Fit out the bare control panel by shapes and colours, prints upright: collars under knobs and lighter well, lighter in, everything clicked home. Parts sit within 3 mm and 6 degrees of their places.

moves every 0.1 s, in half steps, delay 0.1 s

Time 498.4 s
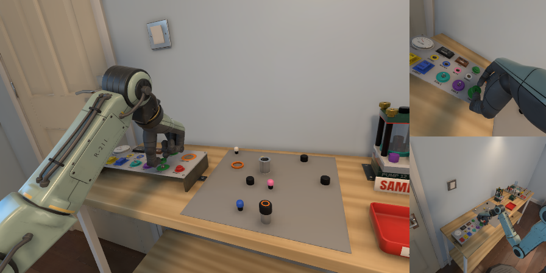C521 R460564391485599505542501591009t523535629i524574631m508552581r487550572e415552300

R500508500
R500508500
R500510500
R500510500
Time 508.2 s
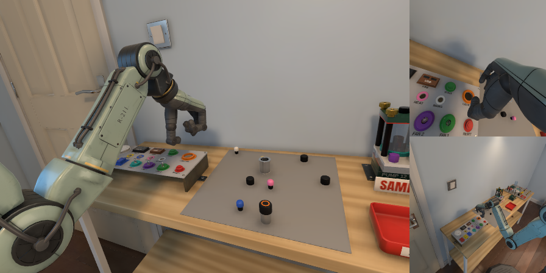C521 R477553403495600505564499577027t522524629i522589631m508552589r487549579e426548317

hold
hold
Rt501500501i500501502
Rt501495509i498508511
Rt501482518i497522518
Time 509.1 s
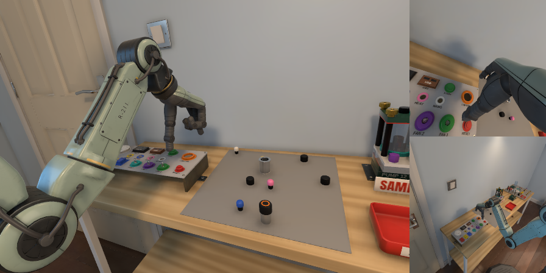C521 R477552402495600505564500577077t522491649i519622649m508552589r487549579e426548317

Rt498497499
hold
hold
R514500500500502500500t500509501i500498500
R526500500t500512501i500495500
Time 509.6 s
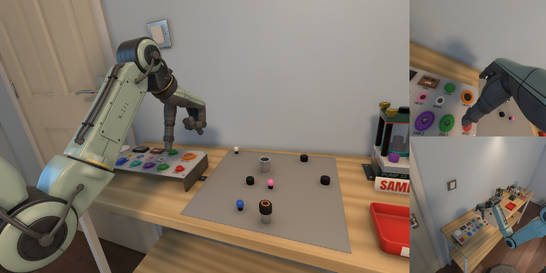C521 R477552402495600505564500577080t520487647i520620650m508552589r487549579e426548317

R531498501500502500500t500512501i500493500
R532500499498504499500t499510500i499496498
R530500498498504499500t500510500
R530500498498504499500t500510500i500496499
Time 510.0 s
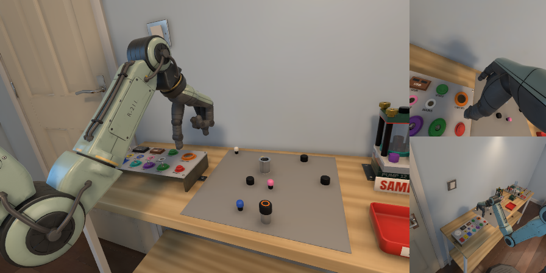C521 R483552402495600504566500575060t520501649i520610651m508552589r487549579e429547319

R532500499498504499500t500510500i500493500
R531500501500504500500t499511500i500491500
R531500501501506498500t500510500i500490500
R531500501499506497500t500510500i500490500
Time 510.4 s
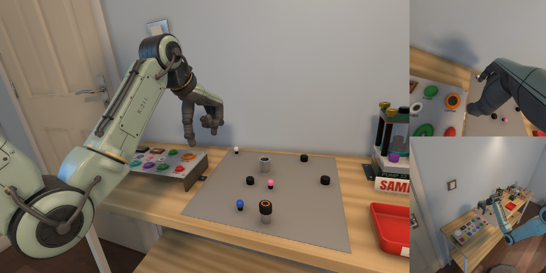C521 R490552402495600504568501573044t519514649i519602650m508552589r487549579e432545321

R531498501499506497500t500509500i500489500
R532498499498506499500t500509500i500489500
R530500498498506499500t500509500i501489500
R529500500t500504500i500496500
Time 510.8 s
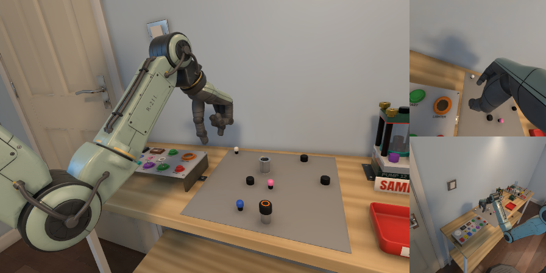C521 R497552402496600503571500570025t519526649i519589650m508552589r487549579e435544323

R529500500499504497500t501510498i501488498m500500499r500500499
R532500499499506497500t501500500i500498500m500500501r500500501
R532500499498506499500t500501500i500497500r500500501
R531498501498506499500t501513497i502487497m500500499r500500499
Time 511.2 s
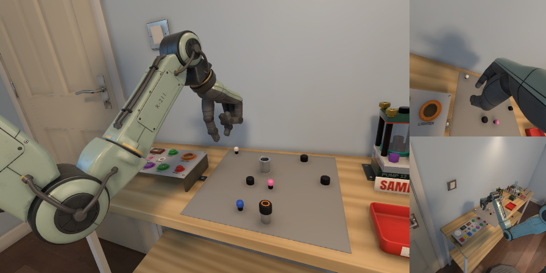C521 R503552402498600503574500567011t520535648i521578649m508552589r487549579e438543324

R531500501498506499500t500499500i500500501m500501500r500499500
R529500500499506497500t500505499i500496499m500500499r500500499
R529500500499506497500t499493502i499507502m500500501r500500501
R532502499498506499500
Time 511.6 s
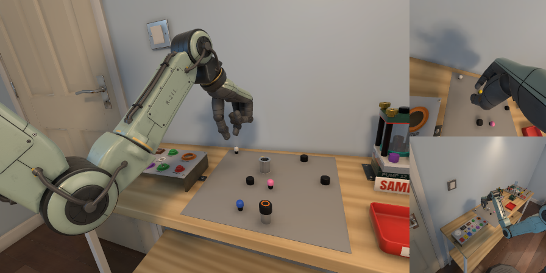C521 R510552402498600502577500564007t520538648i521575649m508553589r487548579e441541326

R532504499i499504501
R529504500501504498500
R529506500499506497500
R529506500
